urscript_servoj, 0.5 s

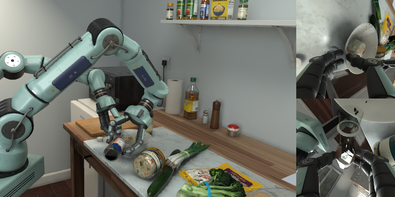R joints 53 24 11 99 -65 119 10, 241 -529 122, -67 37 -64, 0 -86 -50, 46, tips 0 -37 176, 15 31 178, -15 32 178. L joints -40 79 19 46 -19 71 88, 468 -448 83, -28 -50 -82, -41 -71 57, 6, tips 0 12 176, 15 -16 178, -15 -16 178. Torso joints 536. Camera -730 -817 554, 95 18 -24, 20 -98 5
servoj([0.9251, 0.4176, 0.1905, 1.7261, -1.1331, 2.0693, 0.1803]) # right
rq_move(178) # right
set_thumb([0.000, -0.037, 0.176]) # right
set_index([0.015, 0.031, 0.178]) # right
set_middle([-0.015, 0.032, 0.178]) # right
servoj([-0.7018, 1.3822, 0.3335, 0.7973, -0.3292, 1.2344, 1.5355]) # left
rq_move(246) # left
set_thumb([0.000, 0.012, 0.176]) # left
set_index([0.015, -0.016, 0.178]) # left
set_middle([-0.015, -0.016, 0.178]) # left
set_torso([0.536])

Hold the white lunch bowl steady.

servoj([0.8826, 0.4633, 0.1605, 1.6869, -1.2159, 2.1879, 0.1466]) # right
rq_move(202) # right
set_thumb([0.000, -0.022, 0.172]) # right
set_index([0.015, 0.020, 0.175]) # right
set_middle([-0.015, 0.019, 0.174]) # right
servoj([-0.7019, 1.3828, 0.3342, 0.7966, -0.3290, 1.2349, 1.5339]) # left
rq_move(255) # left
set_thumb([0.000, 0.006, 0.174]) # left
set_index([0.015, -0.007, 0.175]) # left
set_middle([-0.015, -0.011, 0.176]) # left
